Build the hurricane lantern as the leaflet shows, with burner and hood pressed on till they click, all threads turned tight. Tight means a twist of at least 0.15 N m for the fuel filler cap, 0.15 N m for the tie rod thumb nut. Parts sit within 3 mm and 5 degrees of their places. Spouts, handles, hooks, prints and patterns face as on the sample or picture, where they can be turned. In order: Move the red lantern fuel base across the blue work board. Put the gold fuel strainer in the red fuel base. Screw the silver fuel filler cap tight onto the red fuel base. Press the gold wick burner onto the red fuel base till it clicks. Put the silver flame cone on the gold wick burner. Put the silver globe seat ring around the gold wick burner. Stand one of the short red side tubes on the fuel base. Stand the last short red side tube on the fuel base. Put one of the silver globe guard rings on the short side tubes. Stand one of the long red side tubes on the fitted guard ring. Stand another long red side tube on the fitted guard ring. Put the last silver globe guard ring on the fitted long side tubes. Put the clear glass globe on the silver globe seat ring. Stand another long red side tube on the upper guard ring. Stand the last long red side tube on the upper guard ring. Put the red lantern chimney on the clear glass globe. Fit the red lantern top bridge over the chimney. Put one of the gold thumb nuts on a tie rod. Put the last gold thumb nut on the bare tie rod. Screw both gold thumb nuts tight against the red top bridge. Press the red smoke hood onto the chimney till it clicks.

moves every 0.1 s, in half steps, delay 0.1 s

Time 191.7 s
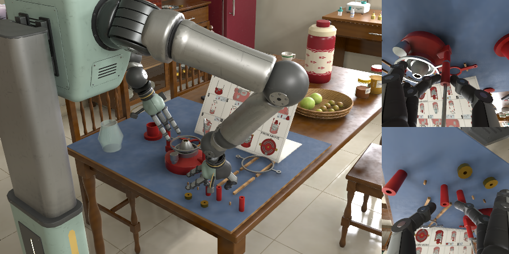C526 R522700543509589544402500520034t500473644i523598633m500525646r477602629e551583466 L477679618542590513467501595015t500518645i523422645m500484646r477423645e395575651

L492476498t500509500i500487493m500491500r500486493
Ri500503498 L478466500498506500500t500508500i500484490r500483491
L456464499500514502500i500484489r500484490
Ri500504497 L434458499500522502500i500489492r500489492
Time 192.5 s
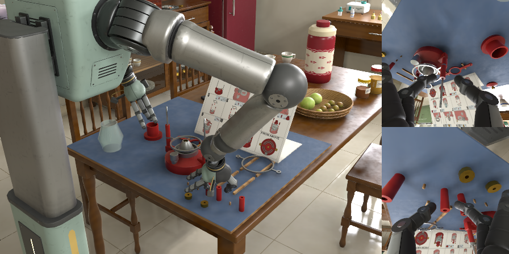C526 R522702543509589544402500520034t500473644i523602630m500525646r477602629e551584467 L458664618542591504489501599033t500526645i523399630m500475646r477401632e371564653

L425448553500536504500r500496496e389460466
L439454567502534504500r500496496e411472466
L450460577502532502500i500498498e435480471
L461468567500526502500
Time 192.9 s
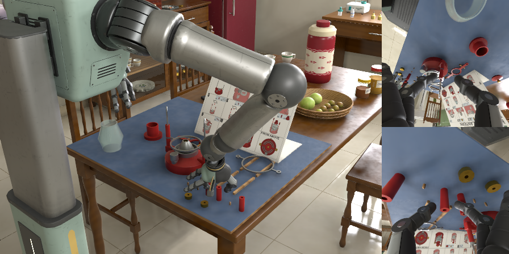C526 R522702543510589544402500520034t500473644i523603629m500525646r477602629e551584467 L440652630539592493519500598033t500527645i523399631m500475646r477401632e343554644

L469472555500522502500
L477486538502516502500
L486502524502508502500
L492510510
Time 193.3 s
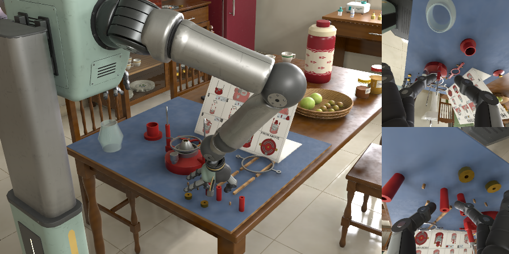C526 R522702543509590544402500520034t500473644i523603629m500525646r477602629e551584467 L434647641537592487533500594033t500527645i523399631m500475646r477401632e339553642

L498506502
hold
hold
L498498498500502500500
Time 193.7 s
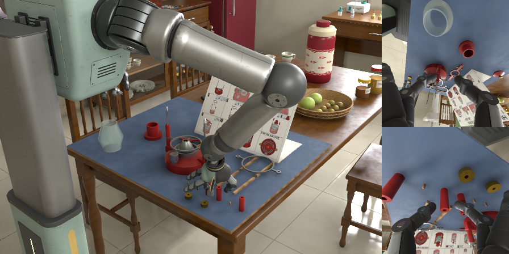C526 R522702543509590544402500520034t500473644i523603629m500525646r477602629e551584467 L434649642536592487533500594033t500527645i523399631m500475646r477401632e339553642

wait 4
R500500498
hold
hold
hold
Rt500502500m500497500
Rt500506500m500494500
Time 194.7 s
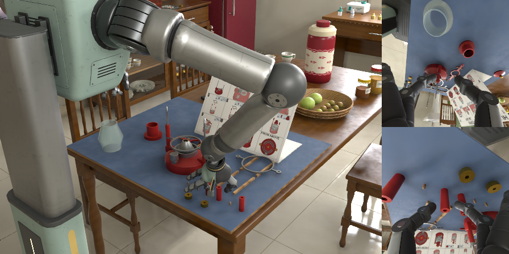C526 R522702543510590544402500520034t500473644i523603629m500525646r477602629e551584467 L434649642536592487534500594033t500527645i523399631m500475646r477401632e339553642

Rt500509500m500491500
hold
Rt500503499i500499501m500495498r500499501
Rt500500501i500499500m500500501r500501500
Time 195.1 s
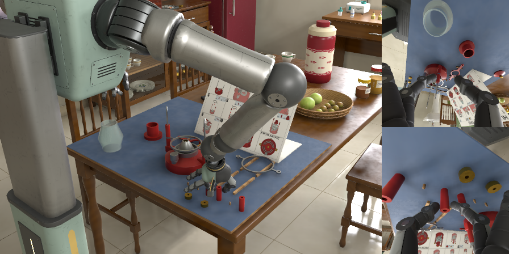C526 R522702543509590544402500520018t500481644i523603629m500517646r477602629e551584467 L434649642536592487534500594033t500527645i523399631m500475646r477401632e339553642

Rt500502501i500499500m500498501
Rt500503501i500501499m500497501
Rm500499500
Rt500506498i500499501m500491497r500499501
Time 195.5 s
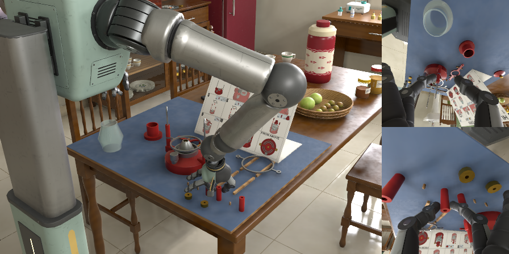C526 R522702543509590544402500520015t500482645i523602629m500515647r477602630e551584467 L434649642536592487534500594033t500527645i523399631m500475646r477401632e339553642

Rt500510496i500494505m500483493r500496503
Rt500513494i500494505m500479490r500493506
Ri500494505m500481491r500494505
Rt500513495i500494505r500494505
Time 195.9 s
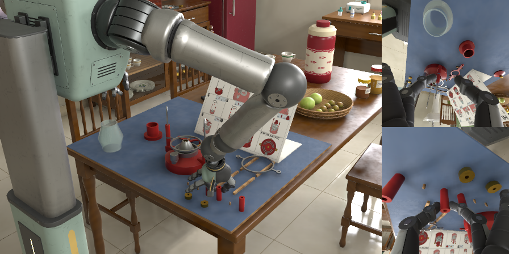C526 R522702543510590544402500520011t500484644i523597634m500513646r477597635e551584467 L434649642536592487534500594033t500527645i523399631m500475646r477401632e339553642

Ri500493505m500480491r500493505
Ri500493504
Ri500493504
R498488498i500493504r500497502
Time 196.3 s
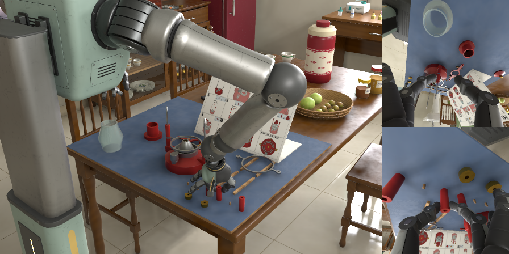C526 R522702543510590544402500520011t500484644i523589639m500513646r477590639e551584467 L434649642536592487534500594033t500527645i523399631m500475646r477401632e339553642

R496466500500498500500i500493504r500496502
R490448510500494500500i500493504
R476440522500486500500i500493503r500497501
R463428533500480502500r500496502
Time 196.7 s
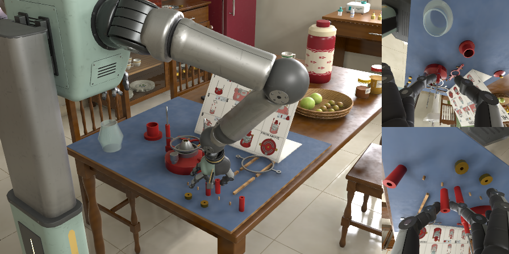C526 R519692546507589544401500515011t500484644i523581644m500513646r477585642e551579464 L434649642536592487534500594033t500527645i523399631m500475646r477401632e339553642

R457418541498474502500r500495502e516470522
R453412547500472500500i500499501r500495503e519468536 L500500498
R451408549500472500500
R459410551500470502500r500497501 L498498498
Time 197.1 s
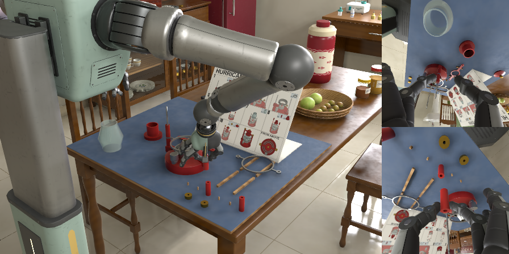C526 R510675555499590545400500497011t500484644i523578645m500513646r477581644e554574468 L434649642536592487534500594033t500527645i523399631m500475646r477401632e339554642

R471412557500468502500
R487414568500466500500
R504418576498464500500e513450574
R518428578498464502500e507448568
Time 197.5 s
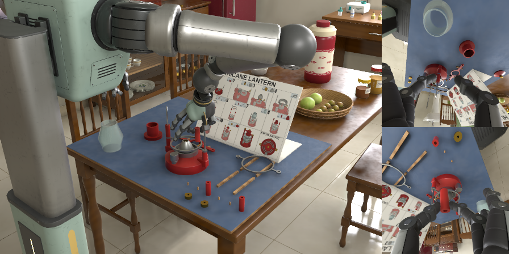C526 R505656569487589543404499473011t500484644i523578645m500513646r477578645e558566480 L434649642536592487534500594033t500527645i523399631m500475646r477401632e339554642

R526434579500466502500
R525444565500472502500
R519456550500476500500
R511478534500484500500
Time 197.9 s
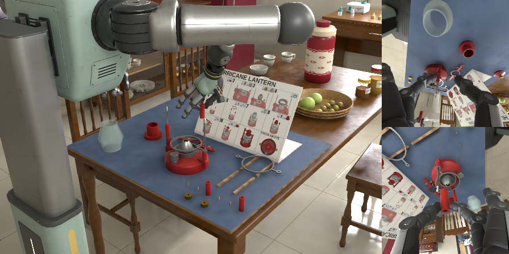C526 R510643585476590538413498451011t500484644i523578645m500513646r477578645e559556492 L434649642536592487534500594033t500527645i523399631m500475646r477401632e339554642

R508504518500492500500
R504516506502496500500
hold
R500502498
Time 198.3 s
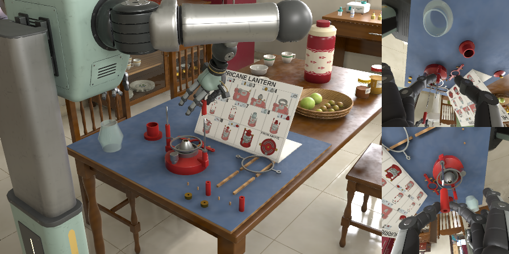C526 R512643589474589536417498445011t500484644i523578645m500513646r477578645e559556497 L433649642536592487534500594033t500527645i523399631m500475646r477401632e339554642

hold
hold
R500504498
R500508498498500500500
R498510496
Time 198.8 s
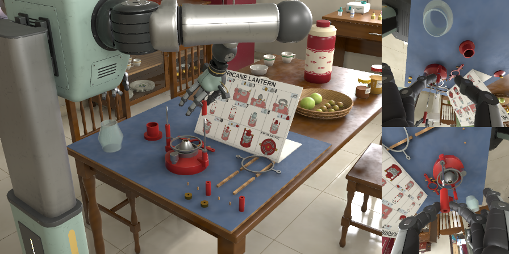C526 R512644589474589537416498445011t500484644i523578645m500513646r477578645e559556497 L433649642536592487534500594033t500527645i523399631m500475646r477401632e339554642

R498510496
R500510498
R500508498
R500508498
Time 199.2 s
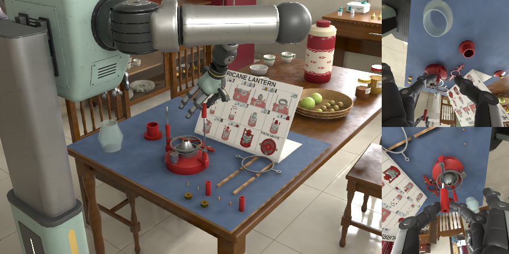C526 R512647589474590536416497445011t500484644i523578645m500513646r477578645e559558498 L433649642536592487534500594033t500527645i523399631m500475646r477401632e339554642

R500510498
R500508498
R500504498
hold
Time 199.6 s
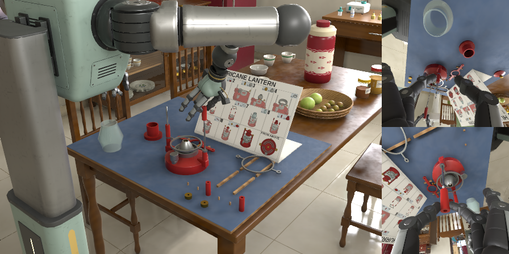C526 R512649589474590536416498445011t500484644i523578645m500513646r477578645e559559498 L433649642536592487534500594033t500527645i523399631m500475646r477401632e339554642

hold
hold
R498520498
R498542498e498518512
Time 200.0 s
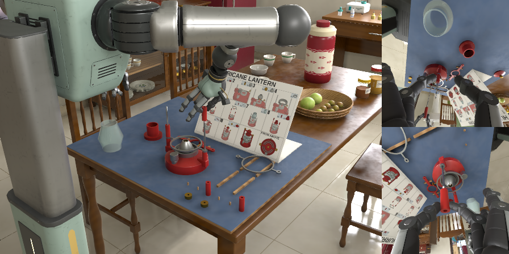C526 R512649589474590536416498445011t500484644i523578645m500513646r477578645e559559498 L433649642536592487534500594033t500527645i523399631m500475646r477401632e339554642

R500562496e496530514
R502572498502500500500e496534512
R500578496
R498574496
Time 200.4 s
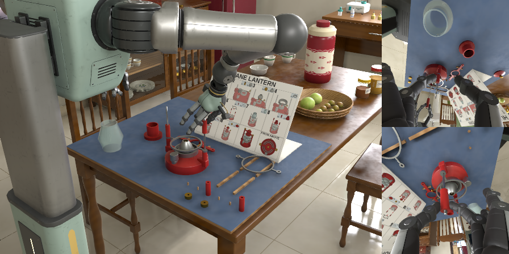C526 R512664589474590536417497445011t500484644i523578645m500513646r477578645e558565501 L433649642536592487534500594033t500527645i523399631m500475646r477401632e339554642

R498560496
R500548496
R500536498
R498522498
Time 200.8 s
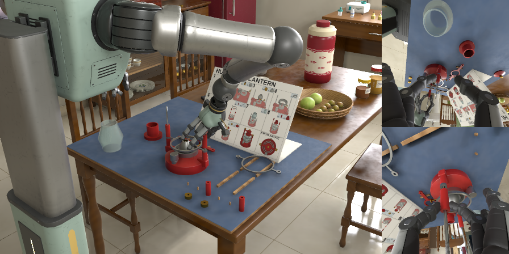C526 R512677589474590536416498445011t500484644i523578645m500513646r477578645e556573503 L433649642536592487534500594033t500527645i523399631m500475646r477401632e339554642

R498510498
hold
hold
Rt500510496m500485494
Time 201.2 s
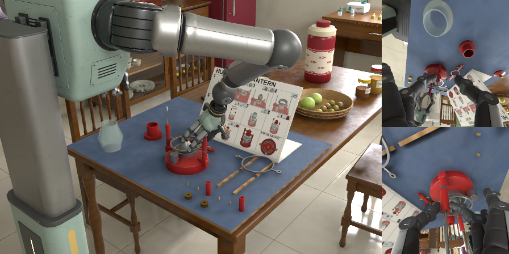C526 R512679589474589536416498445011t500484644i523578645m500513646r477578645e556574504 L433649642536592487534500594033t500527645i523399631m500475646r477401632e339554642

Rt500503499m500495498
Rt500499500m500501500
hold
Rt500499500
Rt500499500m500500499
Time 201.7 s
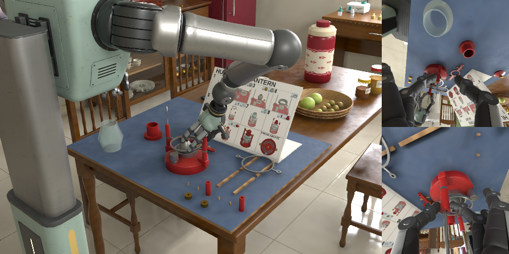C526 R512679589474589536416498445015t500483645i523578645m500515646r477578645e556574504 L433649642536592487534500594033t500527645i523399631m500475646r477401632e339554642

Rt500497500m500502500
Rt500492500i500508496m500508500r500508496
Rt500490500i500514492m500510500r500514493
Rt500494500i500514492m500508500r500514492
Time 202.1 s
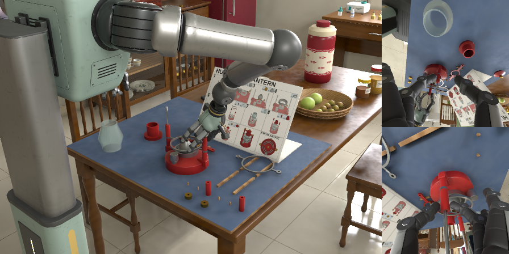C526 R512679589474590536416498445020t500480645i523579645m500517646r477579644e556575504 L433649642536592487534500594033t500527645i523399631m500475646r477401632e339554642

Rt500497500i500513491r500513491
Ri500511492r500512491
Ri500509493
Ri500506495r500505496
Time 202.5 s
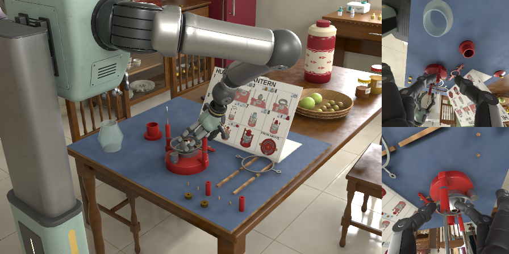C526 R512679589474589536416498445034t500474645i523596634m500525646r477597634e556575504 L433649642536592487534500594033t500527645i523399631m500475646r477401632e339554642

Ri500504497r500502498
hold
R500498498
R502486496500498500500
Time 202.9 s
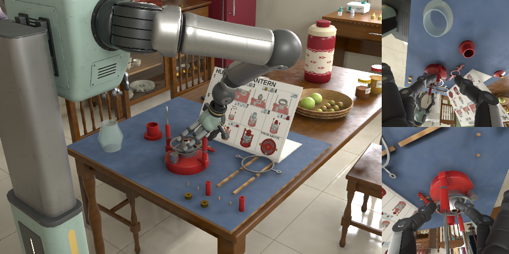C526 R512679589474589536416498445034t500474645i523603629m500525646r477602630e556575504 L433649642536592487534500594033t500527645i523399631m500475646r477401632e339554642

R506476492500496500500
R514478484498490498500
R520488476496486496500
R518502480496488498500
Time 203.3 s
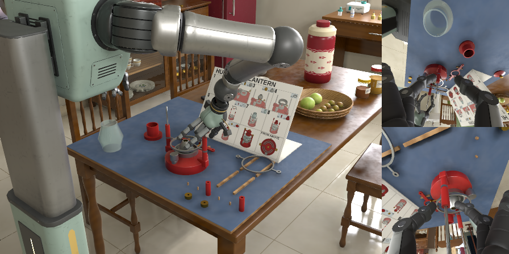C526 R514676587473590534420498441034t500474645i523603629m500525646r477602629e557571502 L433649642536592487534500594033t500527645i523399631m500475646r477401632e339554642

R510512488498492500500
R504512492
hold
hold
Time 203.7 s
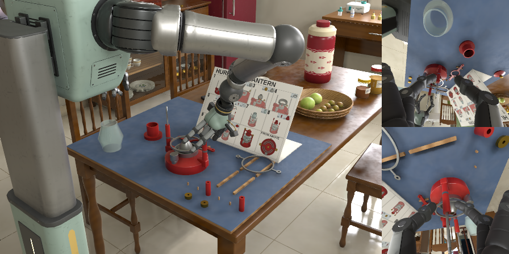C526 R516678584472591531423498437034t500474645i523603629m500525646r477602629e557571502 L434649642536592487534500594033t500527645i523399631m500475646r477401632e339554642

hold
Rt500497501i500499501m500502501
Rt500485504i500492506m500514504
Rt500472505i500482513m500531504
Rt500461501i500476515m500537501
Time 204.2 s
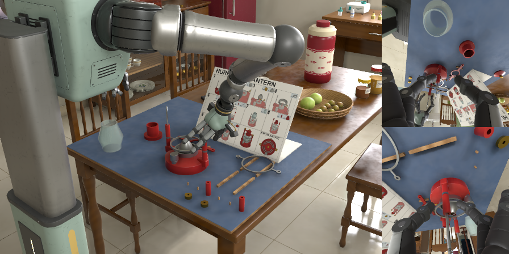C526 R516678584472591531423498437049t500466647i523598633m500533649r477602629e557571502 L433649642536592487534500594033t500527645i523399631m500475646r477401632e339554642

Rt500465497i500479511m500535496
Ri500487506
Rt500486496
hold
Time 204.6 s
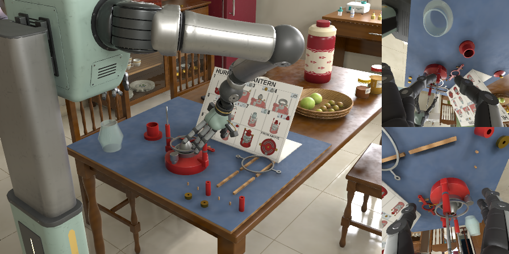C526 R516678584472591531423498437124t500430647i523575646m500572647r477602629e557571502 L433649642536592487534500594033t500527645i523399631m500475646r477401632e339554642

hold
Lt500503501i500499499m500497501r500497498
Lt500514504i500506504m500485503r500504503
Lt500528505i500514510m500473504r500513509
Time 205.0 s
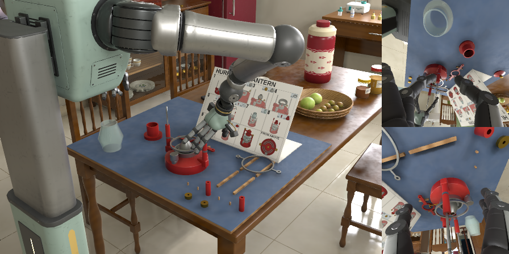C526 R516678584472591531423498437126t500425645i523574646m500574647r477602629e557571502 L433649642536592487534500594041t500530646i523401633m500471648r477401632e339554642

Lt500539501i500522513m500460500r500522513
Lt500535497i500515508m500464497r500521511
Li500507503
Lt500515496i500500499
